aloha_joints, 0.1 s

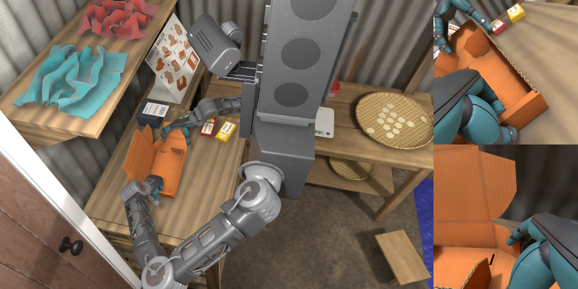R joints -13 36 -17 137 15 -60 55, 418 -142 105, 16 44 -88, 99 -11 12, 96, tips 15 -15 122, 20 102 123, 4 112 123, -12 109 121. L joints 61 47 -85 103 96 -52 -52, 436 87 47, 0 -1 -100, 11 99 -1, 0, tips 17 -39 124, 16 -58 124, 7 -45 63, -10 -44 56. Torso joints 745. Base. Camera 64 652 1216, 12 -59 -80, -98 -19 -2
[1.069, 0.817, -1.491, 1.792, 1.683, -0.900, -0.907, 0.00, 0.017, -0.039, 0.124, 0.016, -0.058, 0.124, 0.007, -0.045, 0.063, -0.010, -0.044, 0.056, -0.232, 0.623, -0.298, 2.399, 0.260, -1.051, 0.953, 1.00, 0.015, -0.015, 0.122, 0.020, 0.102, 0.123, 0.004, 0.112, 0.123, -0.012, 0.109, 0.121, 0.745, 0.000, 0.000, 0.000]

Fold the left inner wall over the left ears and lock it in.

[1.069, 0.817, -1.494, 1.793, 1.679, -0.900, -0.904, 0.00, 0.018, -0.056, 0.117, 0.018, -0.047, 0.120, 0.007, -0.045, 0.062, -0.010, -0.044, 0.056, -0.323, 0.631, -0.257, 2.338, 0.311, -0.855, 0.948, 1.00, 0.016, -0.014, 0.123, 0.016, 0.119, 0.116, 0.007, 0.090, 0.125, -0.012, 0.109, 0.121, 0.745, 0.000, 0.000, 0.000]
